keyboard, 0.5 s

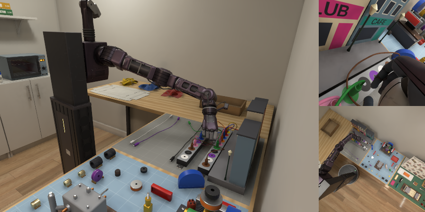R 249 433 743, 10 99 -2, -17 0 -99, 8, tips 15 25 90, 15 54 92, 6 37 63, -9 33 55, -18 33 50. Base. Camera 490, 1 35 94, 100 -3 0

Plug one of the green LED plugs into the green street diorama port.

> a15 f13 w9 e2 j1
